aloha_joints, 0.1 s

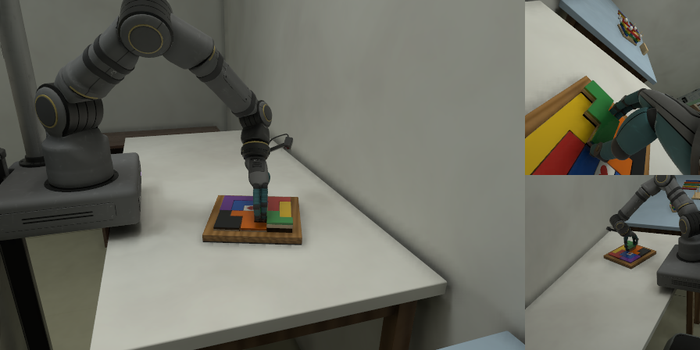R joints 44 48 49 108 106 -77 -27, 437 -129 825, 5 -1 -100, -32 -95 0, 50, tips 13 8 105, 17 70 105, 4 71 105. Torso joints 525. Base. Camera 223 -851 1188, 27 90 -35, 96 -28 0
[0.769, 0.837, 0.848, 1.885, 1.848, -1.349, -0.474, 0.62, 0.013, 0.008, 0.105, 0.017, 0.070, 0.105, 0.004, 0.071, 0.105, 0.525, 0.000, 0.000, 0.000]

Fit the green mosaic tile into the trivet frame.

[0.765, 0.844, 0.843, 1.885, 1.842, -1.344, -0.466, 0.44, 0.014, 0.027, 0.102, 0.016, 0.059, 0.104, 0.004, 0.063, 0.104, 0.525, 0.000, 0.000, 0.000]
